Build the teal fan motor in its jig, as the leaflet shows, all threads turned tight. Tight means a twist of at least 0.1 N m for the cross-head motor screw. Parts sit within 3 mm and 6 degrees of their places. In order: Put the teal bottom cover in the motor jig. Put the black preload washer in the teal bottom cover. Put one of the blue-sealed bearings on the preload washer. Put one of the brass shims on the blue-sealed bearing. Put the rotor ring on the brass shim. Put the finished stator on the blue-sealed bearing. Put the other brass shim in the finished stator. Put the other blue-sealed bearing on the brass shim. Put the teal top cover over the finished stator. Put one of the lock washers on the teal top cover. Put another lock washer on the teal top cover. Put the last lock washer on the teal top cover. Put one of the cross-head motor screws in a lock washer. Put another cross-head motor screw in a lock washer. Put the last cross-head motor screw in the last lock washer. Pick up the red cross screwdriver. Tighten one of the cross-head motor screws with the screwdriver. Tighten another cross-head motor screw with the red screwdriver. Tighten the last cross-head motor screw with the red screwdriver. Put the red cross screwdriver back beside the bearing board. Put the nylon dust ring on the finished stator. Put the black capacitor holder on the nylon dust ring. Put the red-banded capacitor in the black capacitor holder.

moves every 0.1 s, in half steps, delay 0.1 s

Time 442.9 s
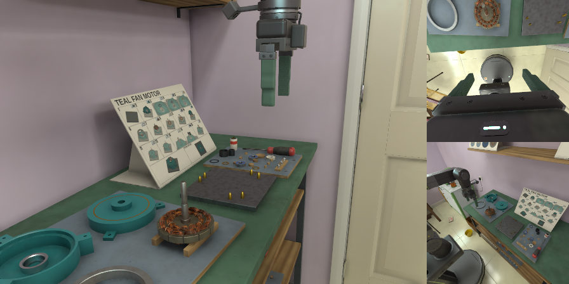C517 R529523393500600500539500592110e606447345

hold
B503497500
B511490500
R499500502 B522480500
B531471500
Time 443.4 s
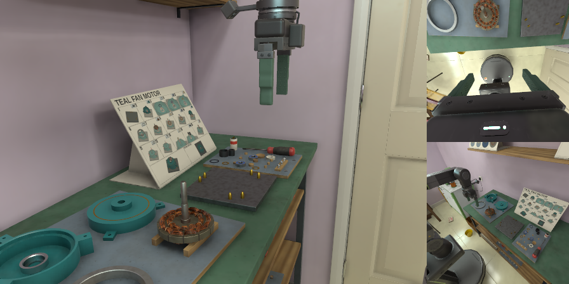C517 R528523396500600500539500592110e605447347

R498502507 B538464500
B542460500
B544459500
B541461500
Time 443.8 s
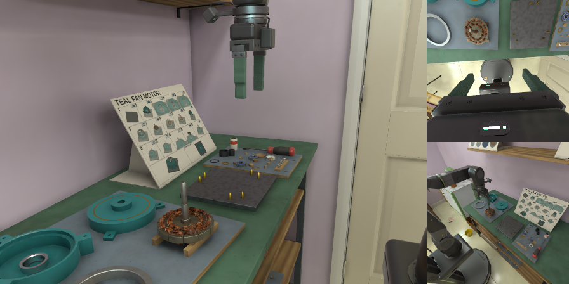C517 R518523417500600500539500592110e597447367

B536466500
B529473500
B519482500
B508492500
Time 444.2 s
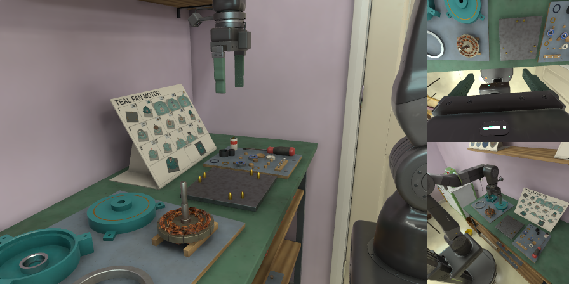C517 R510523436500600500539500592110e588447386

hold
hold
hold
hold
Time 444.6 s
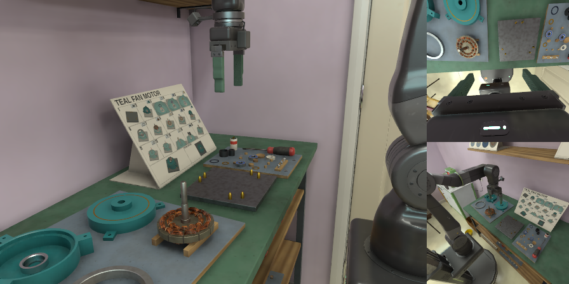C517 R510523437500600500539500592110e587447389

hold
hold
R494502495500500500460
R487506491500500500460
R469512480500502500460
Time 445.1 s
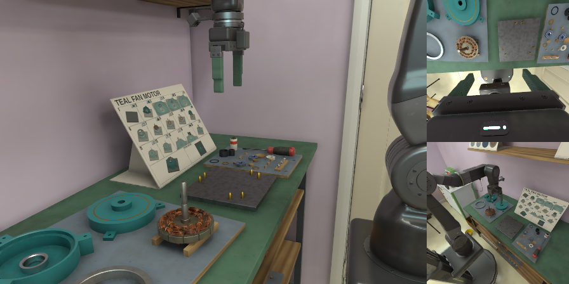C517 R510523437500600500539500592110e587447389

R451520469500502500460
R433528458500502500477
R420536449
R412544445500504500500
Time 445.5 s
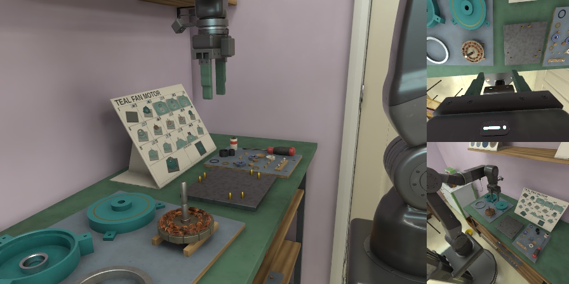C517 R501527432500600500540500592062e580448390

R410548444
R410552444499504502500
R412554445
R413554447501502502500
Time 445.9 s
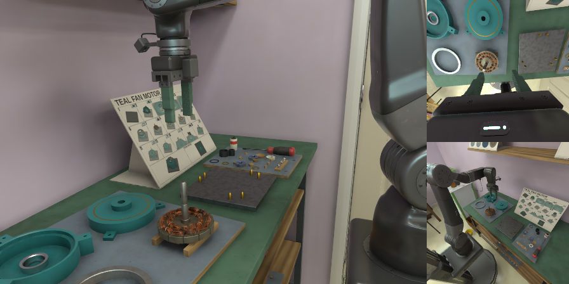C517 R482536420501600500542499591062e563451390

R412554445501502502500
R412556445499504502500
R413556447499504502500
R413554447
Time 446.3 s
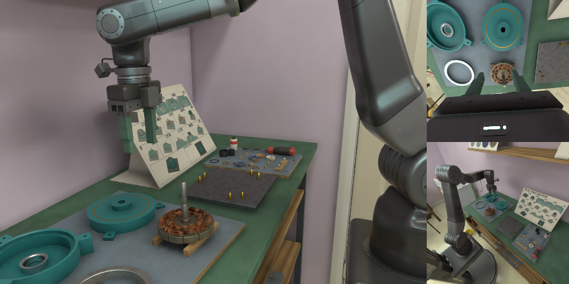C517 R461550407500600500544500590062e545459387

R415554447500502500500
R415554447500504500500
R413556447499504502500
R413556447499504502500
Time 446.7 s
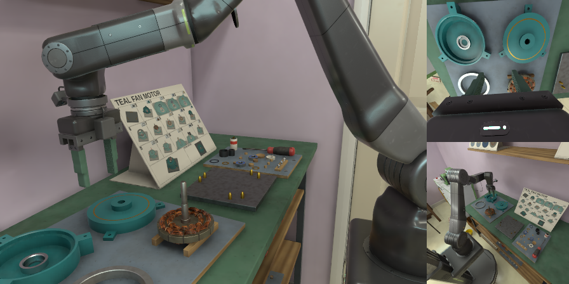C517 R444561396501600500546499589062e527471383

R415554449
R420554451501502502500
R428552457501504502500
R449548470
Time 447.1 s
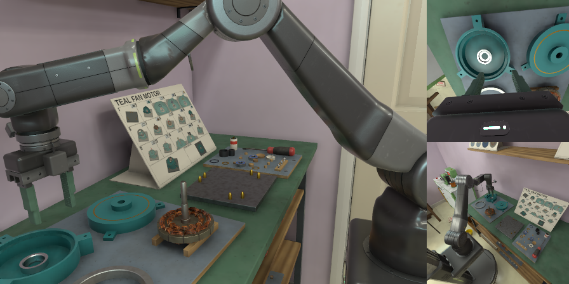C517 R423575383501600501548499588062e511487377

R470542484
R488526495
R498514499
R502504501
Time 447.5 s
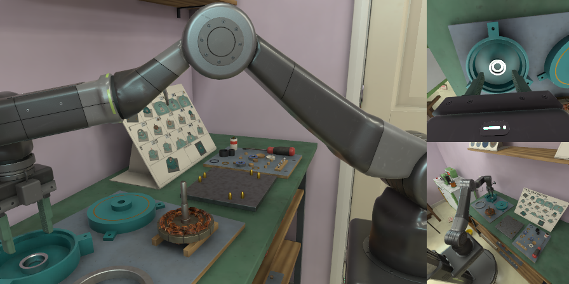C517 R415583379501600501550499587062e504498374

hold
R502498501
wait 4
R504496501
R505496503
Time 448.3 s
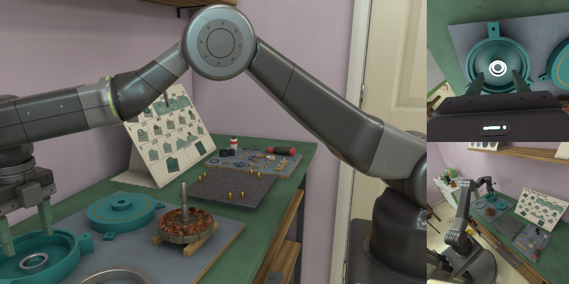C517 R415585379500600500550500587062e503498374

hold
hold
hold
R504504499
R504514501
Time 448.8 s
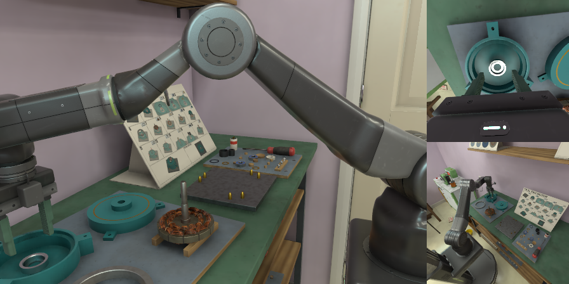C517 R415585379500600500550500587062e504498374

R502528501
R501540502
R502540501498498501500
R502532501
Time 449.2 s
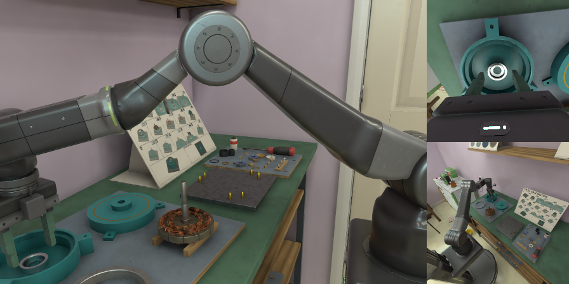C517 R415592379500600500549500587062e502500374

R502520501
R502510499
hold
R504498501
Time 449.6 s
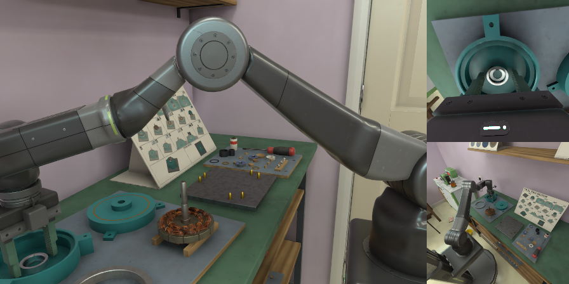C517 R415596379500600500549500587062e501502374

R502498501500500500460
R502498501500500500460
R502498501500500500460
R502498501500500500460
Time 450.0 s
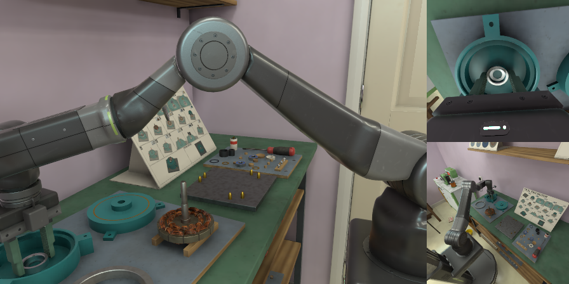C517 R415596379500600500549500587048e501502374

R502498501500500500490
R502498501500500500490
R502498501500500500490
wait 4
R502492501
R502482501
R506462505
R509442510501500502500
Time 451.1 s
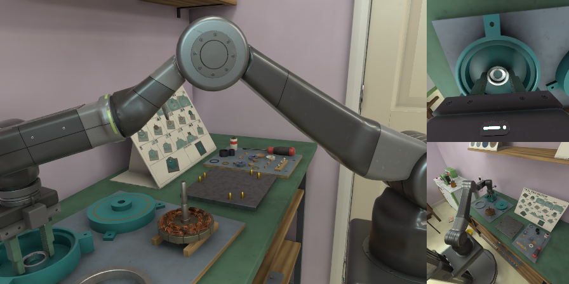C517 R415594379500600500549500587048e501502374

R520430531
R533432555
R547444578500498500500
R559454591
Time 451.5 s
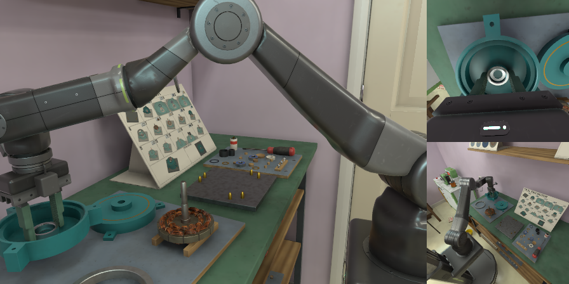C517 R420582387500600500549500587048e507493377

R566462599500498500500
R570468598500498500500
R574478597
R577484595500498500500
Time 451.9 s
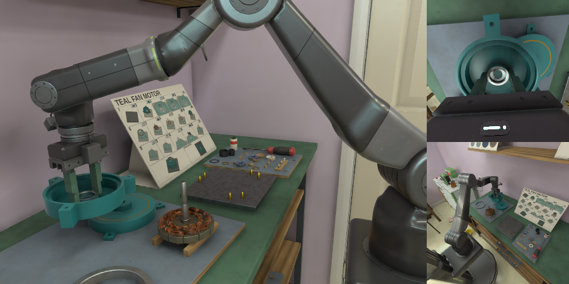C517 R434575408499600500547500588048e516481388

R583488592
R586490589500498500500
R589492586
R590494583501498498500
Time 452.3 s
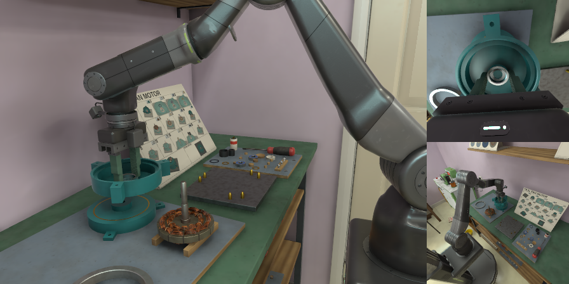C517 R451574428499600499545501589048e527472397

R594494580501498498500
R596496575500498500500
R601498571500498500500
R603500569
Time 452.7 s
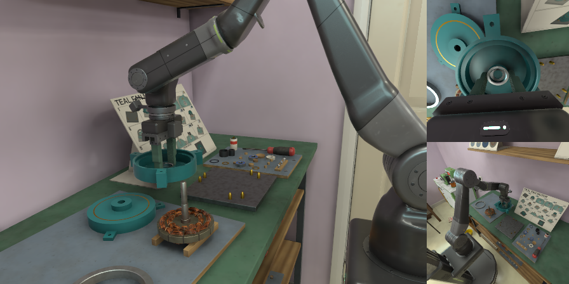C517 R469574443500600499544501590048e537465404

R603500564502498499500
R604500560500496500500
R602500554
R598502547
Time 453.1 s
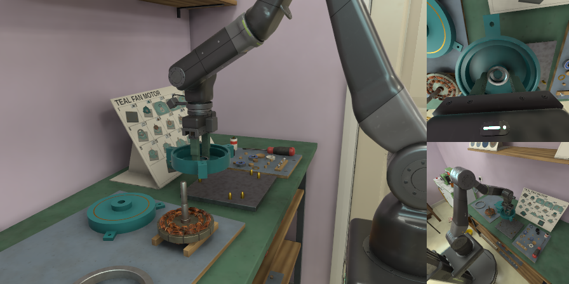C517 R494575459499600499542501591048e548460410

R583506539501498498500
R566510530
R544522520
R526532511
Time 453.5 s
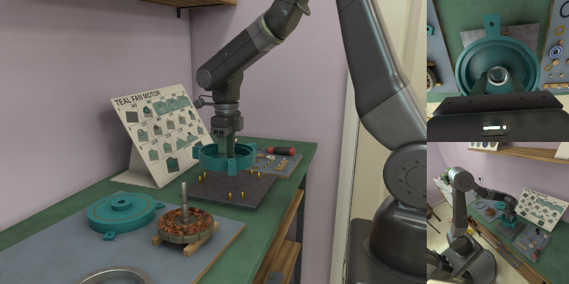C517 R509577466500600499541501591048e556458414

R513536502
R504530501
R501520498
R501508498
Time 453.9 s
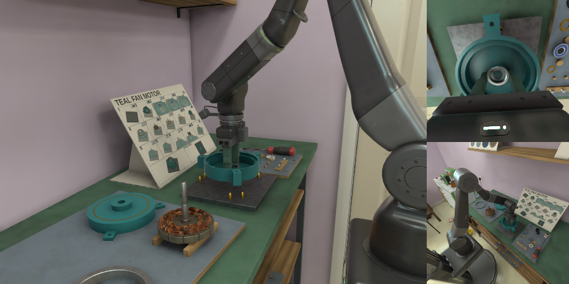C517 R512585468500600500541500591048e553460417

R501500498
R502498499
hold
hold
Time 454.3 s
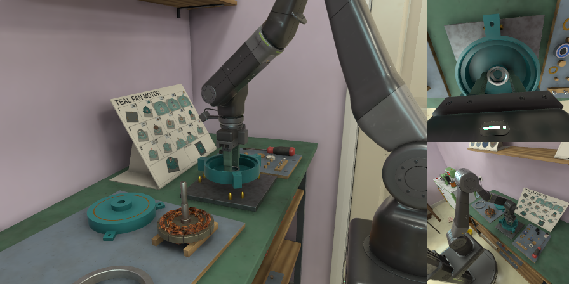C517 R512587468500600500541500591048e552461418

hold
hold
hold
R501496496
R500496494
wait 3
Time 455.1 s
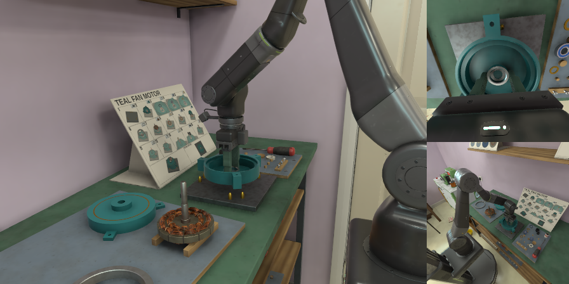C517 R512587468500600500541500591048e552461418

R499506498
R498516499
R498518499
R499514498
R501512498
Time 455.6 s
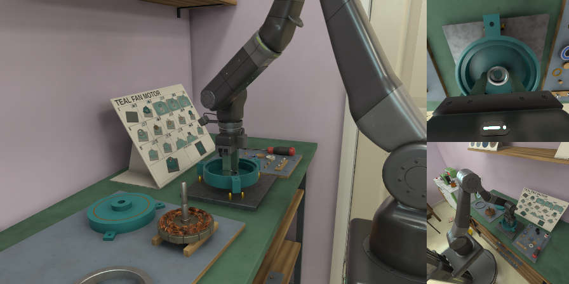C517 R511590468500600499541500591048e550462419

R503512497
R501514498
R501514498499500498500
hold
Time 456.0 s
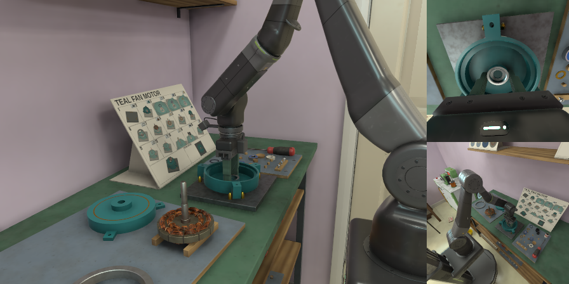C517 R512594468500600500541500591048e548464421

R501500496
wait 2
R501500496500500500510
R501500496500500500509
hold
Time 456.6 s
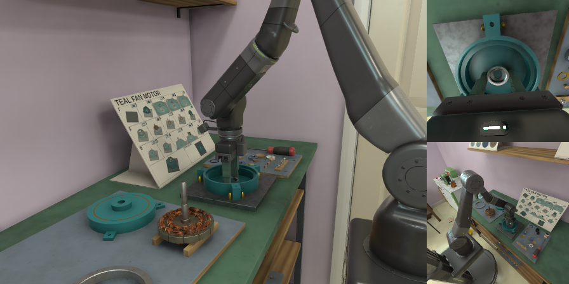C517 R512595468501600500541500591048e547465421

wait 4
R502498499
hold
hold
hold
R501492498
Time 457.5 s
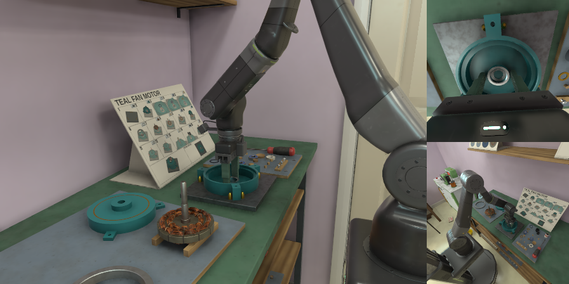C517 R511595468501600500541500591057e547465421

R502482499
R502462501
R500446506501500502485
R494440527501504502500
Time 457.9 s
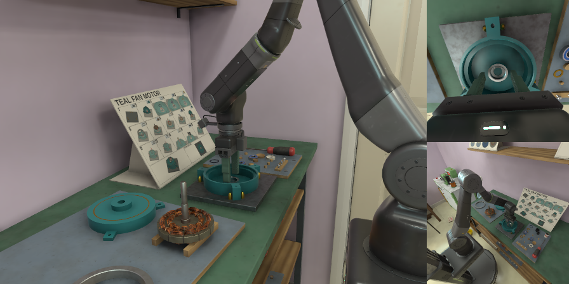C517 R512591468501600500541500591057e549463420

R487446554500510500500
R483468582500518500500
R479488601500522500500
R475498608500522500500
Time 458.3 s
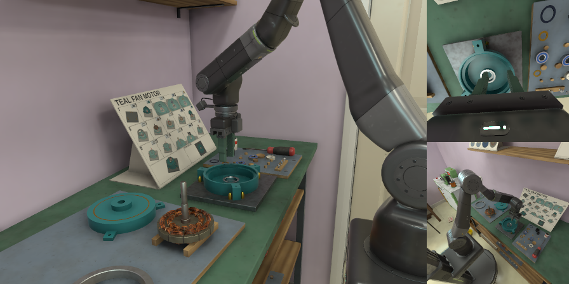C517 R508581482500600500550500587042e552463422

R475502610502522499500
R477508610502522501500
R478514605502522501500
R479524594501520502500
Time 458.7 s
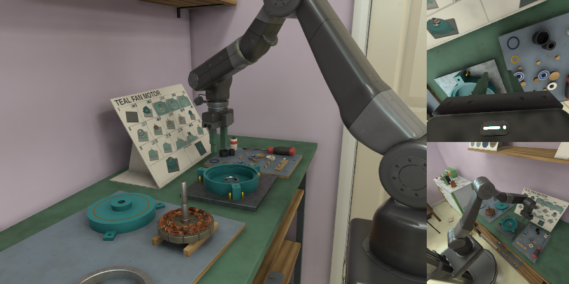C517 R503582506500600500563500578042e545473437

R482534579501516502500
R490540549502510499500
R494538523
R498526507
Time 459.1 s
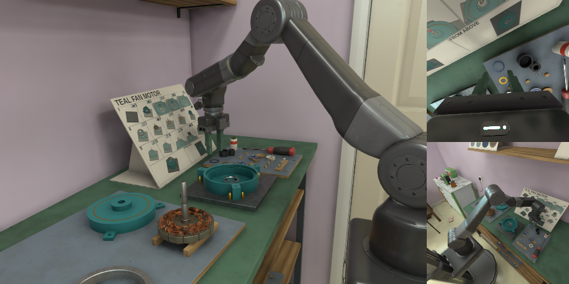C517 R499590520500600499571500571042e540486449

R500514500
R501506498
hold
hold
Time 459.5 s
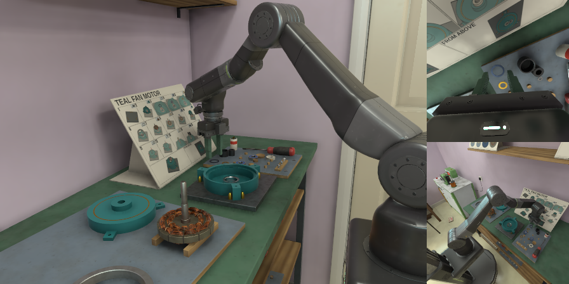C517 R499593521500600500571500571042e539489451

hold
R501510498
R501522496
R501524496
R499516498501500502500
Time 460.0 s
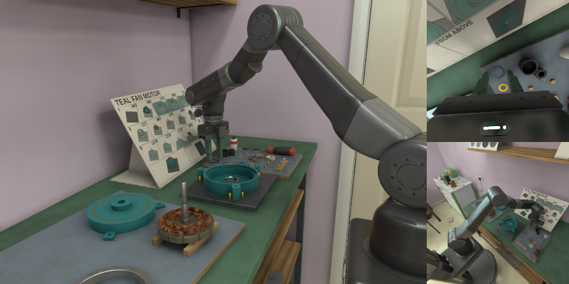C517 R499596521500600500571500571042e538490451

R501508498
hold
R501502498500500500460
R501502498500500500460
R501502498500500500460
hold
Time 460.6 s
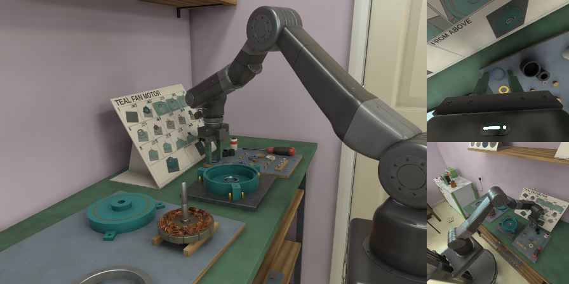C517 R499598521500600500571500571042e538491452

R501502498500500500466
hold
hold
hold
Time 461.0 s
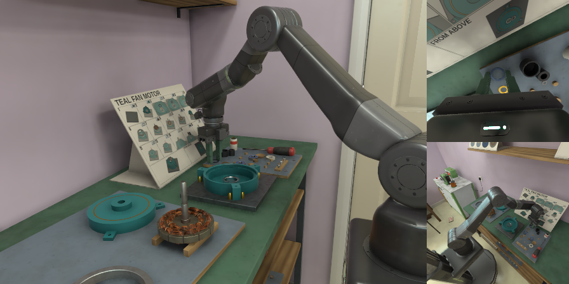C517 R499598521500600500571500571033e538491452

R501494498
R501482498
R501456491
R505436482
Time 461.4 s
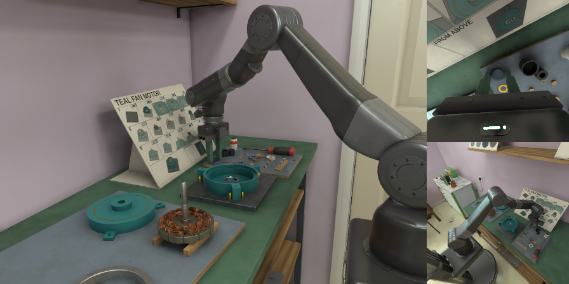C517 R499595521500600500571500571033e538490451

R513432452500498500500
R518444421500496500500
R523460397500494500500
R527476385500492500500
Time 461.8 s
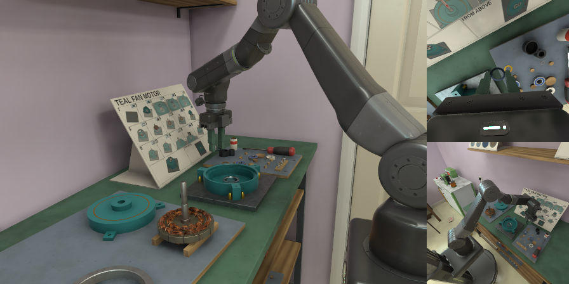C517 R502583509499600501569500572033e543478442

R528486379500492500500
R528490379498494499500
R527496385498494499500
R525502398500494500500
